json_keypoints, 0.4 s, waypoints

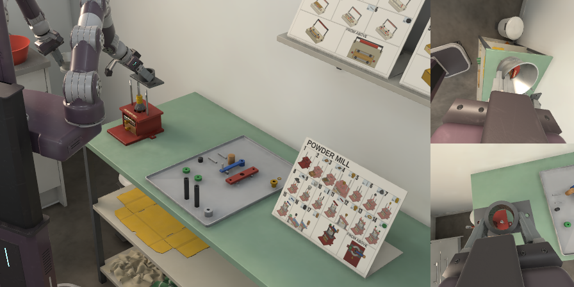R 587 -88 1130, 58 -27 -77, -42 -91 1, 68. L 463 222 1172, 32 -15 -93, 85 -39 36, 4. Base. Camera -1452 -1379 2276, 77 37 -52, 43 -90 0
{"right": {"points": [517.8, -55.5, 1222.1, 605.4, -48.6, 1129.4, 568.2, -128.1, 1129.9]}, "left": {"points": [424.3, 239.3, 1284.5, 473.5, 217.1, 1176.6, 452.9, 226.5, 1168.0]}, "base": [0.0, 0.0, 0.000]}

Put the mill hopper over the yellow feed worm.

{"right": {"points": [541.8, 5.4, 1214.4, 628.1, 8.8, 1122.6, 595.8, -61.6, 1122.3]}, "left": {"points": [423.8, 239.8, 1284.9, 471.5, 218.2, 1176.5, 454.1, 226.2, 1169.2]}}
